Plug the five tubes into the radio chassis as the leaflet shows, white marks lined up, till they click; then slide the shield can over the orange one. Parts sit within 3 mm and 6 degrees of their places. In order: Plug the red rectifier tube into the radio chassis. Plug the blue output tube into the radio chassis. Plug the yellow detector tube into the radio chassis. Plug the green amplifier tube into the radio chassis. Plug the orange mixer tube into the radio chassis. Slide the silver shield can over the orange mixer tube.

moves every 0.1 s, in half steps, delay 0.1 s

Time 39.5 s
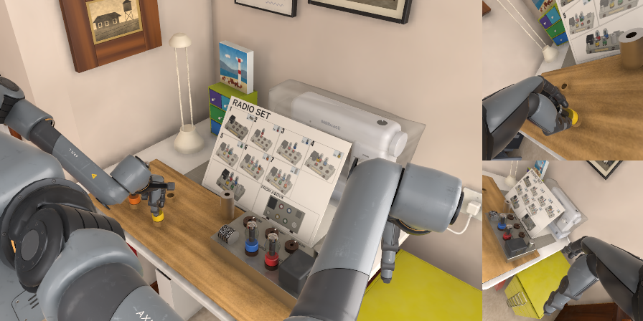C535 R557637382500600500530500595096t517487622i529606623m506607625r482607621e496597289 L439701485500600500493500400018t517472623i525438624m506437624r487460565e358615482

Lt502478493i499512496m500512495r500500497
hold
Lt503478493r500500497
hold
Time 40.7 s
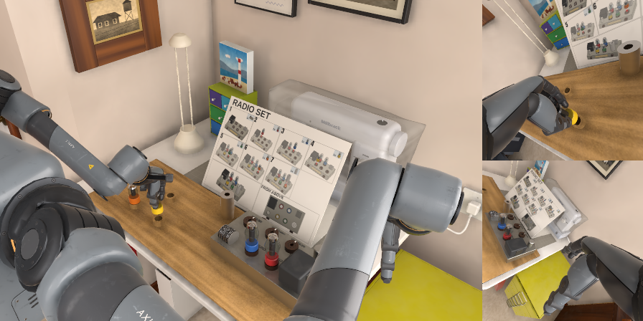C535 R557637382500600500530500595096t517487622i529606623m506607625r482607621e496597289 L440693485500600500489500401018t517472623i525438624m506437624r487458557e356609483

L584436478500542500500e537468506
L605448471500546500500e560476503
L612462468500546500500t503476492i499513496r500499499
L615476463500546500500
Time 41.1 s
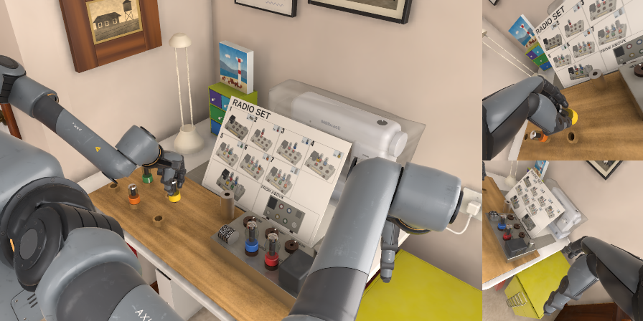C535 R557636382500600500530500595096t517487622i529606623m506607625r482607621e496597289 L456680480500600500461500408018t517472623i525438624m506437624r487458557e364602484

L615482458499548498500t504473490i499514495m500514494e580496488
L615490454499548498500t504470488i499516494m500515493e582492483
L614494450499546498500t504469488i499517494m500516493
L613498448499546498500
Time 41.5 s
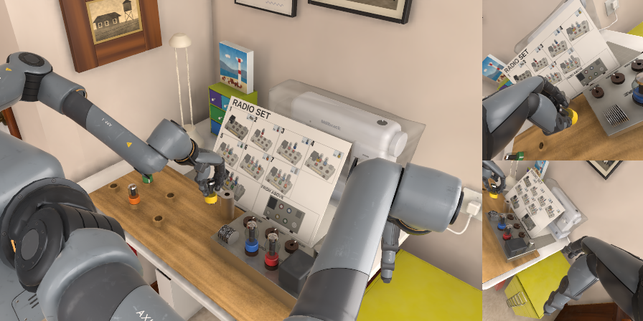C535 R557636382500600500530500595096t517487622i529606623m506607625r482607621e496597289 L481676471500600500431500428017t517472623i525438625m506437624r486457556e381601482

L610502447499548498500
L610504443499548498500e585502455
L607506440499546498500e586500447
L602508438499546498500e585506438
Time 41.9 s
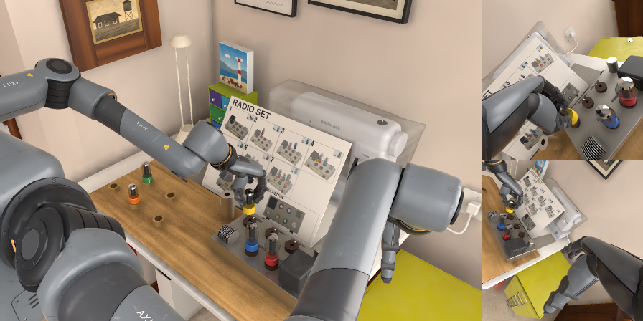C535 R557637382500600500530500595096t517487622i529606623m506607625r482607621e496597289 L505677460499600500410499456017t517472623i525438625m506438624r486457556e399602474

L593512437499542498500e575512431
L572514448501534497500e559514438
L546512465501522497500
L522512484499512498500
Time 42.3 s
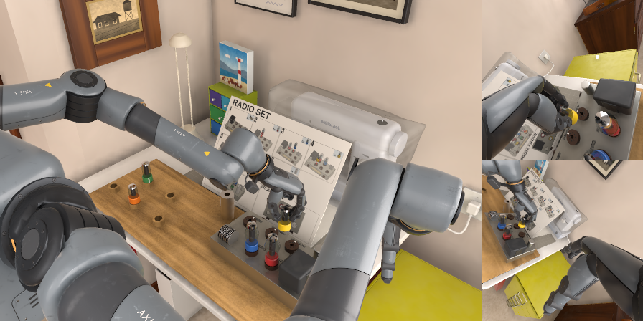C535 R558637382500600500530500595096t517487622i529606623m506607625r482607621e496597289 L525679447499600500401499486017t517472623i525438625m506438624r486457556e415603460

L507512497
L501512502t504471489i499515494m500514493
L500510500t504478493i499512496m500511495
L500506500
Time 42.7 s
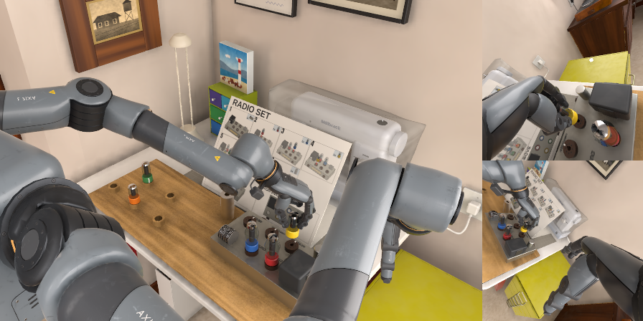C535 R557637382500600500530500595096t517487622i529606623m506607625r482607621e496597289 L528681444500600500400500492017t517472623i525438625m506438624r486457556e418606456

L500502500502500499500
L498500501t502477493i499512496
hold
hold
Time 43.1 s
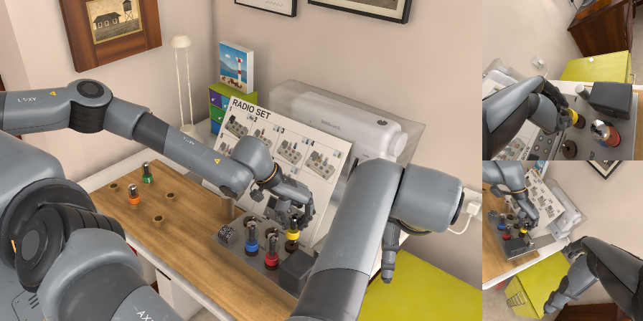C535 R557637382500600500530500595096t517487622i529606623m506607625r482607621e496597289 L528682444500600500400500492017t518472624i525438625m506438624r486457556e418606456

hold
hold
L500508500
L500514500
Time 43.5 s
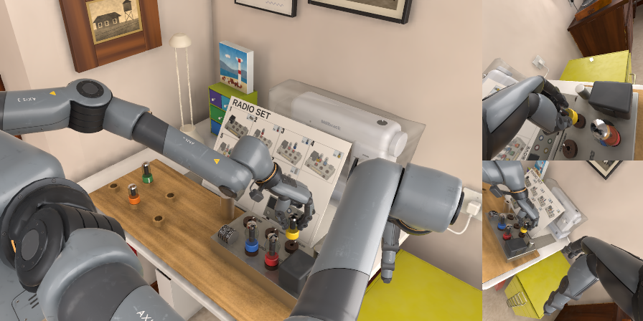C535 R557637382500600500530500595096t517487622i529606623m506607625r482607621e496597289 L528682445500600500400500491017t517472624i525438625m506438624r486457556e418606456

L500518500
L500518500
L500516500
L499514498
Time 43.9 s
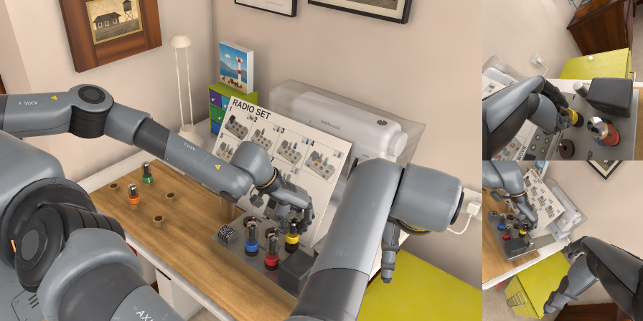C535 R557637382500600500530500595096t517487622i529606623m506607625r482607621e496597289 L528686445500600500400500491017t517472624i525438625m506438624r486457556e418609454

L500512500
L500510500
L498506501
hold
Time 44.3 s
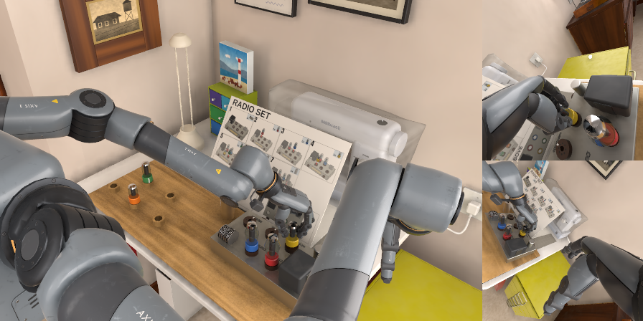C535 R557637382500600500530500595096t517487622i529606623m506607625r482607621e496597289 L528689444500600500400500492017t517472624i525438625m506438624r486457556e419611453

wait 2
L500502500
L500506500
L500510500
L500510500
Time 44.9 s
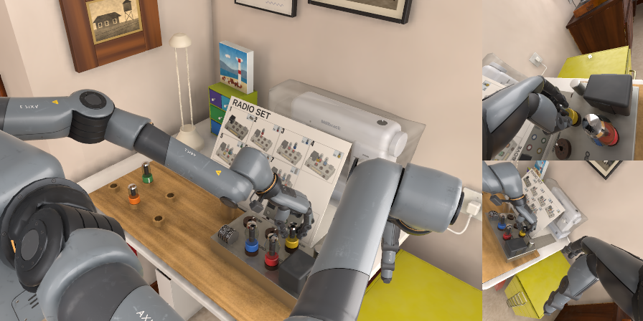C535 R557637382500600500530500595096t517487622i529606623m506607625r482607621e496597289 L528690444500600500400500492017t517472624i525438625m506438624r486457556e419611453

L498514501t503475491
L498518501t503472490i499514495m500513495
L500522500t503470488i499516494m500514494
L500528500t504469488m500515494
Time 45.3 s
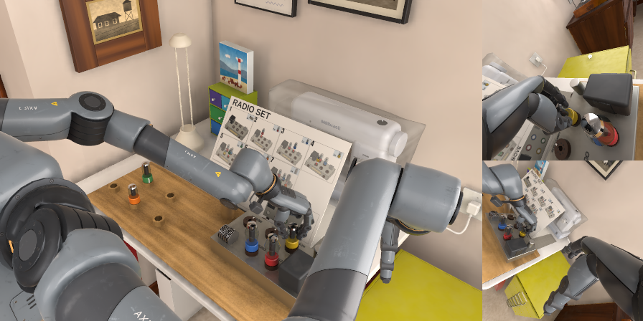C535 R557636381500600500530500595096t517487622i529606623m506607625r482607621e496597289 L528690444501600501400501492017t517472623i525438625m506438624r486457556e419612452

L498530501499500503500t503468487m500515493
L503502501500500500500
L501502502499500503500
hold
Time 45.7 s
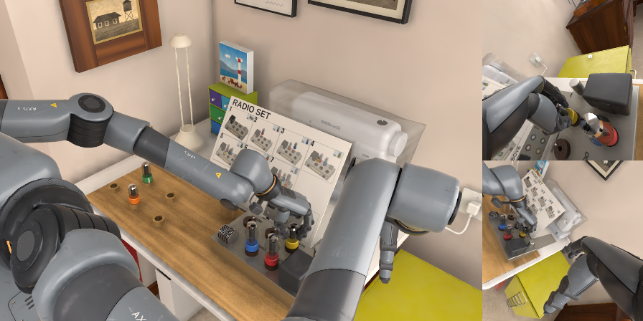C535 R557636381500600500530500595096t517487622i529606623m506607625r482607621e496597289 L528690444501600501400501491017t517472623i525438625m506438624r486457556e419612452

L501504502500500500500
hold
hold
L498500501501500502500
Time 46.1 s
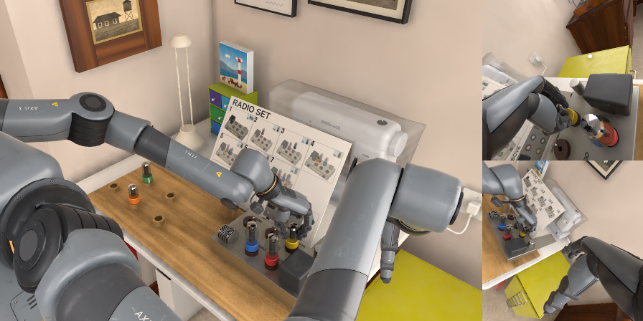C535 R557636381500600500530500595096t517487622i529606623m506607625r482607621e496597289 L528690444501600500400501491017t517472623i525439624m506438624r486457556e419612452

L498496501
hold
L498496501t503471489i499514495m500513494
Lt503470488i499515494m500514493
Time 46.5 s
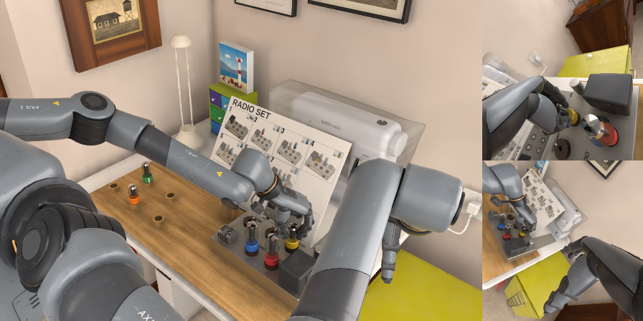C535 R557637382500600500530500595096t517487622i529606623m506607625r482607621e496597289 L528690444500600501400500491017t517472623i525439625m506438624r486457556e419612453

Lt504468487i499516494m500515493
Lt502476492i499512496m500511495
Lt501491498i500504499m500504499
Lt500501500i500499500m500499500
Lt500501500i500499500m500499500
Lt500502500i500499500m500498500
Lt500502500i500498500m500498500
Lt500505499i501494499m500495499r500501502
Lt500509499i501487499m500490499r500501505
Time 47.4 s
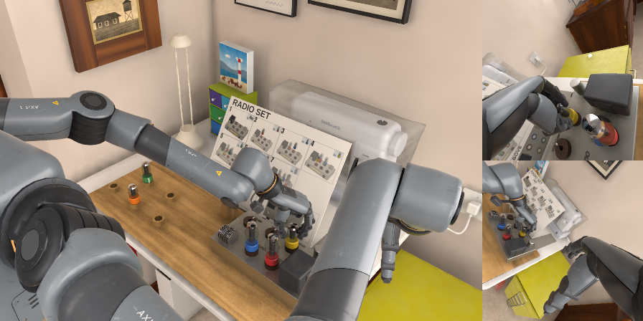C535 R557637382500600500530500595096t517487622i529606623m506607625r482607621e496597289 L528690445500600501400500491024t517475624i525435625m506434625r486457556e419612453

Lt500509500i501487500m500488500r500501505
Lr500501505
Lr500501505
Lr500501505
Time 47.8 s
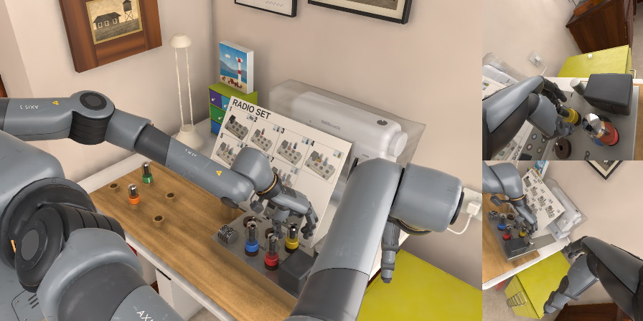C535 R557637382500600500530500595096t517487622i529606623m506607625r482607621e496597289 L528690445500600501400500491046t517485623i526422625m506422624r487459562e419611453

L500498500
L500492500
L500480500
L498464501500502500500
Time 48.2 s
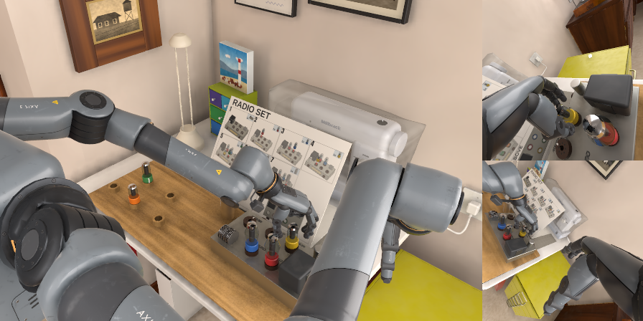C535 R557637382500600500530500595096t517487622i529606623m506607625r482607621e496597289 L528689445500600501400500491047t517485623i526421625m506422625r487460566e419611453

L494450502500504500500
L482442514500508500500
L466440527498512501500e467456551
L440450549498516501500e441452566
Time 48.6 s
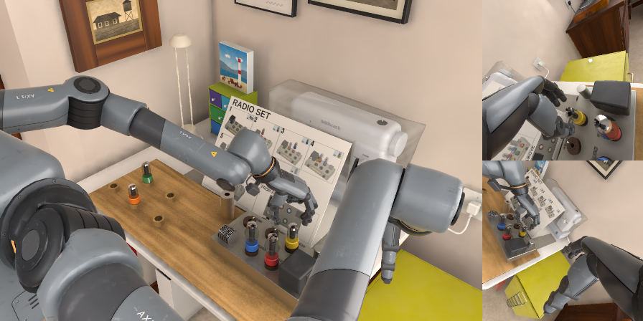C535 R557637382500600500530500595096t517487622i529606623m506607625r482607621e496597289 L526678446500600501400500496047t517485623i526421625m506422625r487460566e416606458

L418460567498520501500e421460575
L403476580498522501500e408468571
L400490581498522501500e406474559
L400498581498522501500
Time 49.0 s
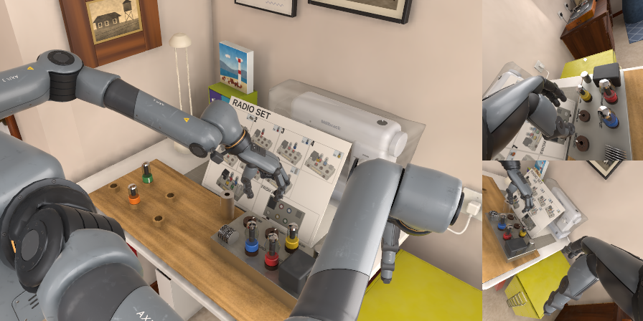C535 R557637382500600500530500595096t517487622i529606623m506607625r482607621e496597289 L508670461501600501401501510047t517485623i526421625m506422625r487460566e400597473

L400504581499522503500
L400512581499522503500
L401514580498522501500
L400516581498522501500e422514515
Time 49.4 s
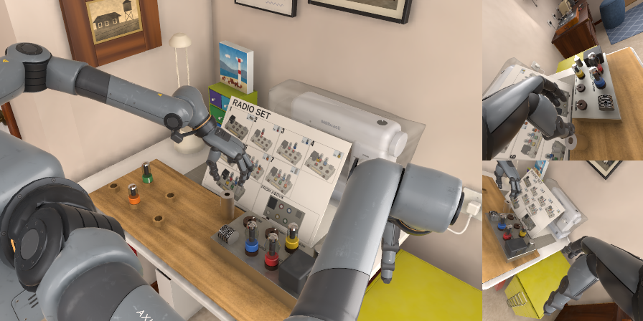C535 R557637382500600500530500595096t517487622i529606623m506607625r482607621e496597289 L487671479501600500403501526047t517485623i526421625m506422625r487460566e381595482

L400516581501522502500e430512510
L400518581501522502500e437518505
L401520580498524501500e444520500
L401524580498522501500e454522498
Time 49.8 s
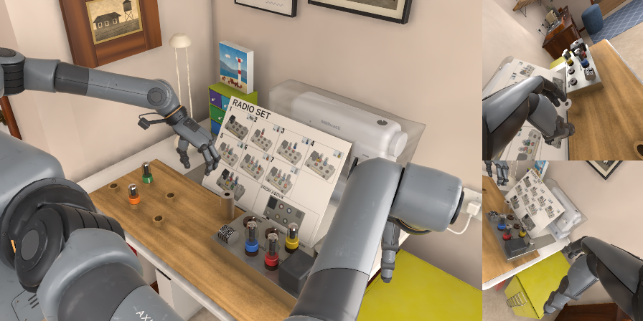C535 R557636382500600500530500595096t517487622i529606623m506607625r482607621e496597289 L466675496501600501409500542047t517485623i526421625m506422625r487460566e365599485

L401524580499522503500e466520497
L401526580499522503500e477520497
L403526578498522501500e488520496
L403528578500522500500e499522498
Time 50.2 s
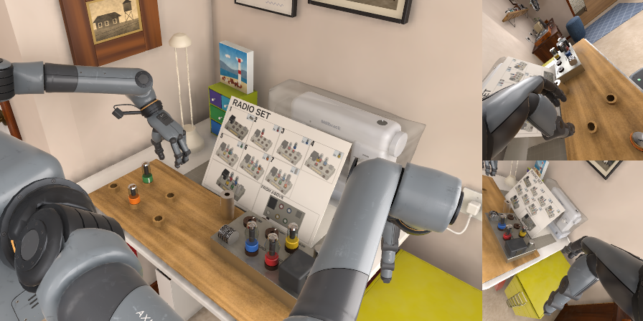C535 R557637382500600500530500595096t517487622i529606623m506607625r482607621e496597289 L444680514500600500417500556047t517485623i526421625m506422625r487460566e357603484

L408528576500520500500e512520497
L423528560501516502500
L445522545501512502500
L471516525501508502500
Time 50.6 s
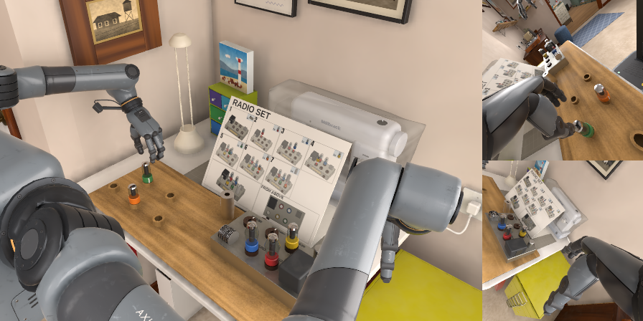C535 R557636382500600500530500595096t517487622i529606623m506607625r482607621e496597289 L426686528501600500426501567047t517485623i526421625m506422625r487460566e358608483

L490510508
L498506501
hold
L500504500
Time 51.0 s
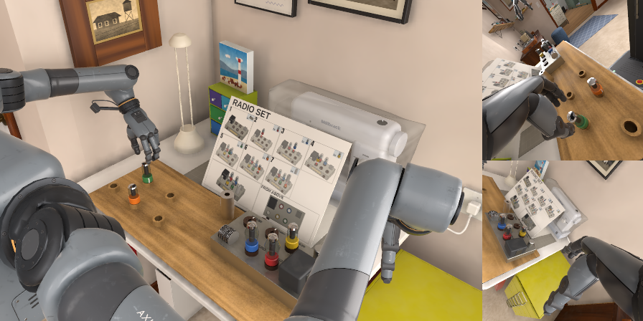C535 R557637382500600500530500595096t517487622i529606623m506607625r482607621e496597289 L424688530500600500428500569047t517485623i526421625m506422625r487460566e361610483

L500502500
hold
hold
L499516498t500495500i500505500m500505500
L497532499
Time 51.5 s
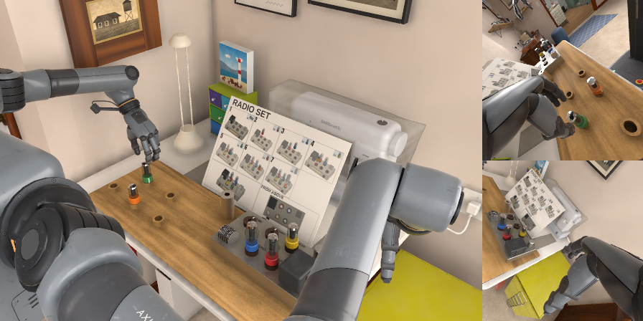C535 R557637382500600500530500595096t517487622i529606623m506607625r482607621e496597289 L424688530500600500428500569047t517485623i526421625m506422625r487460566e361610483

L497548499t500495500i500505500m500505500
L498554501t500496500i499506500m500505500
L499548498t500496500m500505500
L500530500t500496500i499506500m500505500
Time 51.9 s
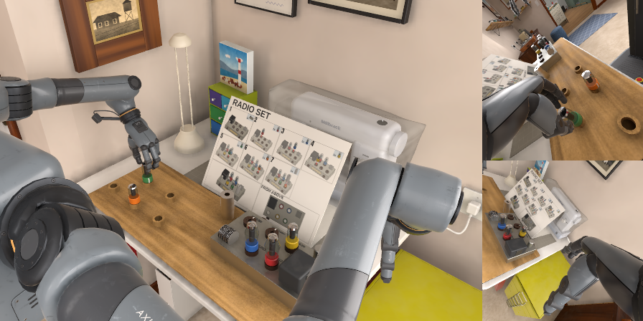C535 R557637382500600500530500595096t517487622i529606623m506607625r482607621e496597289 L423697530500600500428500569035t517480624i526427625m506428625r487460566e366615482

L500514500t500496500i499506500m500505500
Lt500496500i499506500m500505500
Lt500496500i499506500m500505500
Lt500496500i499506500m500505500
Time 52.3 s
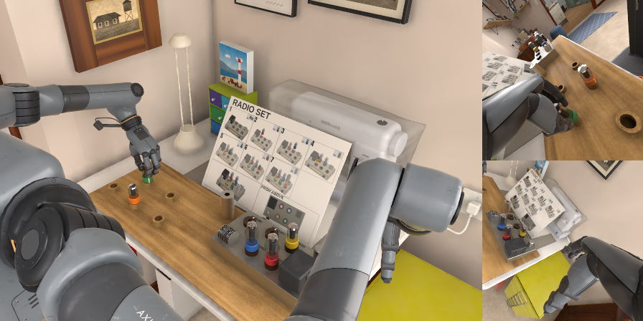C535 R557637382500600500530500595096t517487622i529606623m506607625r482607621e496597289 L424702530500600500428500569024t517475624i525435625m506434625r487460566e369617481

Lt499500500i500502500m500501500
Lt501488497i500506498m500505498r500500499
Lt502476492i499511495m500510495r500500497
Lt504467488i499515494m500514493
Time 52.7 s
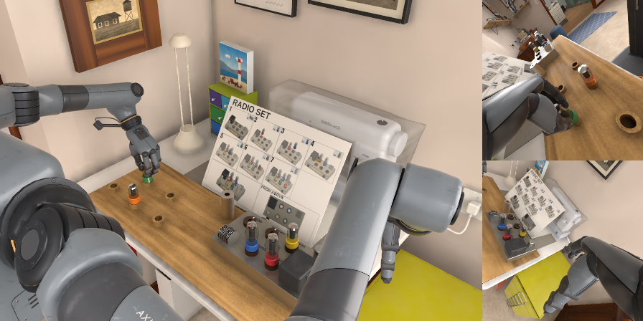C535 R557637382500600500530500595096t517487622i529606623m506607625r482607621e496597289 L424702530500600500428500569020t517474624i525438625m506437625r487460566e369617481

Lt504469488i499515494r500500497
Lt504469488i499516494m500515493r500500497
hold
Li499517494r500500497
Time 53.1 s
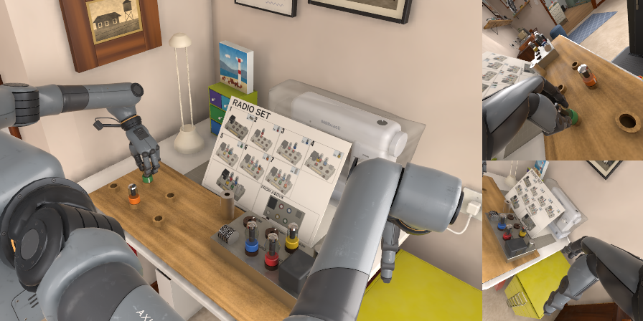C535 R557637382500600500530500595096t517487622i529606623m506607625r482607621e496597289 L423702530500600500428500569017t517472623i525439624m506437624r487459562e369617481

hold
Lr500499497
L500498500
L500492500
